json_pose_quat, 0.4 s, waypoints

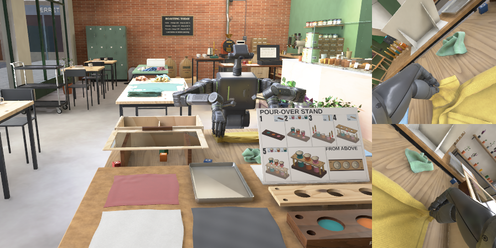R 663 -186 854, 10 1 -99, 99 4 10, 0, tips 14 43 124, 22 52 126, 2 50 126, -12 47 122, -27 49 109. L 680 102 894, 9 1 -100, -99 -5 -9, 0, tips 14 -40 125, 21 -52 126, 3 -49 126, -12 -47 122, -27 -49 110. Base. Camera 2424 -431 1391, -97 2 -26, 2 100 0
{"right": {"position": [0.663, -0.186, 0.854], "rotation": [0.034, 0.690, 0.722, 0.039], "gripper": 0.000, "thumb": [0.014, 0.043, 0.124], "index": [0.022, 0.052, 0.126], "middle": [0.002, 0.050, 0.126], "ring": [-0.012, 0.047, 0.122], "little": [-0.027, 0.049, 0.109]}, "left": {"position": [0.680, 0.102, 0.894], "rotation": [0.035, -0.723, 0.689, -0.031], "gripper": 0.000, "thumb": [0.014, -0.040, 0.125], "index": [0.021, -0.052, 0.126], "middle": [0.003, -0.049, 0.126], "ring": [-0.012, -0.047, 0.122], "little": [-0.027, -0.049, 0.110]}, "base": [0.000, 0.000, 0.000]}

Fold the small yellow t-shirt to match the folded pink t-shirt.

{"right": {"position": [0.650, -0.187, 0.860], "rotation": [0.041, 0.690, 0.721, 0.047], "thumb": [0.021, 0.084, 0.098], "index": [0.018, 0.027, 0.113], "middle": [0.006, 0.035, 0.117], "ring": [-0.012, 0.048, 0.122], "little": [-0.028, 0.049, 0.109]}, "left": {"position": [0.649, 0.101, 0.907], "rotation": [0.042, -0.723, 0.689, -0.038], "thumb": [0.022, -0.084, 0.098], "index": [0.018, -0.027, 0.113], "middle": [0.005, -0.036, 0.119], "little": [-0.027, -0.050, 0.110]}}
